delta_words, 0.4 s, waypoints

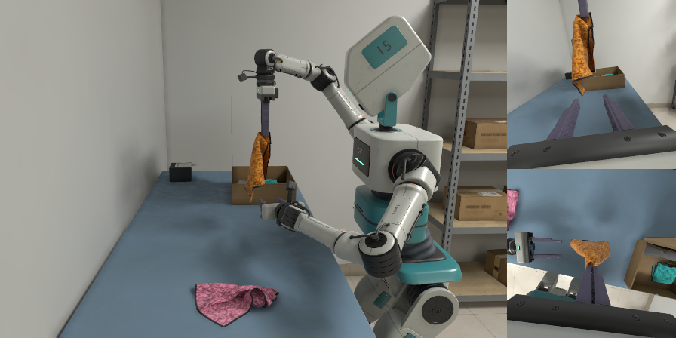R 42 254 1590, 0 100 -1, -13 1 99, 2. L 61 470 1441, -21 14 97, 98 0 22, 55. Base. Camera 611, 0 24 97, 100 0 0

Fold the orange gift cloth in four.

R left 1 near 3 cw 17 close 1 L right 0 B500500500
